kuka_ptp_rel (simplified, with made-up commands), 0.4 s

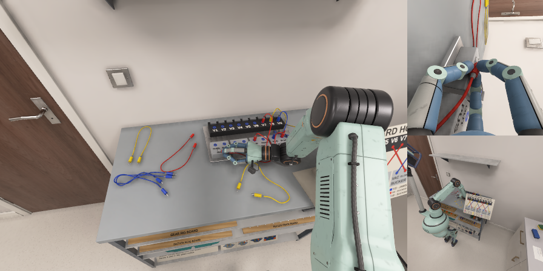R joints 20 49 105 86 78 -129, 502 58 914, 32 91 -26, 58 3 81, 8, tips 0 -11 146, 11 5 146, -11 7 146. Torso joints 274. Base. Camera 52 202 1523, 67 -7 -74, -10 -99 0

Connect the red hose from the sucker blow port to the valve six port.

PTP_REL {A1 0.39, A2 -7.58, A3 -3.88, A4 -12.73, A5 1.14, A6 11.06}
GRIP(0.0)
SET_thumb({thumb_x 0.0, thumb_y -1.5, thumb_z 1.0})
SET_index({index_x 1.1, index_y 2.1, index_z 1.5})
SET_middle({middle_x -1.9, middle_y 1.0, middle_z 1.4})
